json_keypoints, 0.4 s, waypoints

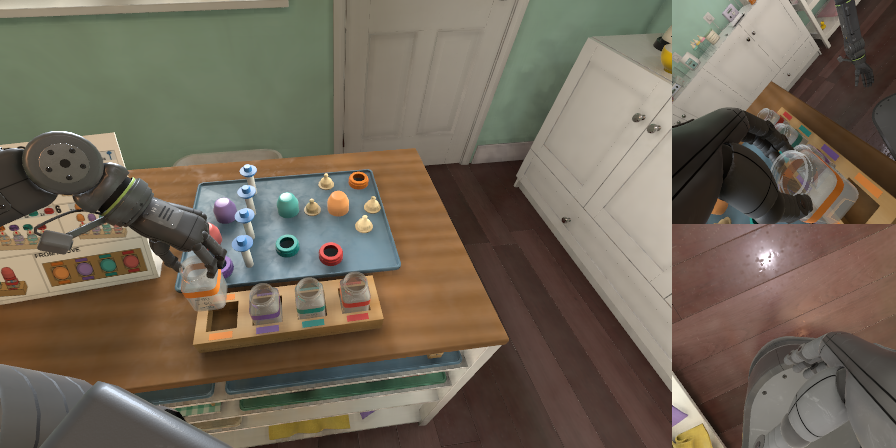R 181 -241 402, 47 68 -56, -40 -40 -83, 81, tips 13 -10 103, 18 89 104, 3 90 105, -11 90 102, -24 88 86. L 305 328 960, 0 0 -100, -31 95 0, 36, tips 13 -14 104, 20 -63 105, 5 -62 105, -9 -35 47, -18 -35 43. Base. Head 22 48. Camera 124 31 1366, 62 25 -74, 38 -93 0
{"right": {"points": [124.7, -323.6, 468.8, 201.2, -221.4, 443.6, 161.0, -261.5, 360.5], "thumb": [12.6, -10.4, 103.3], "index": [17.7, 89.0, 104.3], "middle": [3.3, 89.6, 105.3], "ring": [-10.5, 89.9, 102.2], "little": [-23.7, 87.9, 85.7]}, "left": {"points": [304.4, 327.7, 1079.6, 295.8, 354.4, 959.6, 313.2, 301.3, 959.6], "thumb": [13.4, -14.0, 104.5], "index": [20.2, -62.8, 105.3], "middle": [5.5, -62.3, 105.2], "ring": [-8.5, -35.3, 47.4], "little": [-18.3, -35.3, 42.8]}, "base": [0.0, 0.0, 0.000], "head": [0.386, 0.838]}

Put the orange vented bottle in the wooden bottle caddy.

{"right": {"thumb": [12.5, -10.3, 103.3], "index": [17.8, 89.0, 104.3]}, "left": {"points": [306.4, 329.4, 1030.3, 299.7, 349.5, 910.3, 312.7, 309.4, 910.3], "thumb": [13.8, -33.1, 100.6], "index": [18.9, -52.7, 103.5], "middle": [5.3, -52.2, 102.3], "ring": [-8.7, -35.0, 47.6], "little": [-17.9, -34.9, 43.1]}, "head": [0.388, 0.838]}
